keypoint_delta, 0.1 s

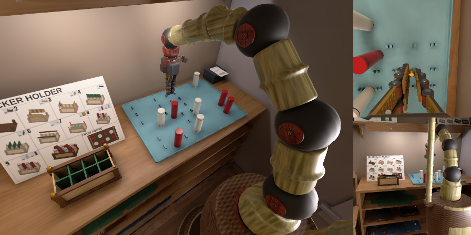R -4 549 736, 0 100 2, -55 -2 83, 11. Base. Camera 1458, 5 72 69, 100 -7 0

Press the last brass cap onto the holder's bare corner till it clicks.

R476482445494499506506500487 B500500500
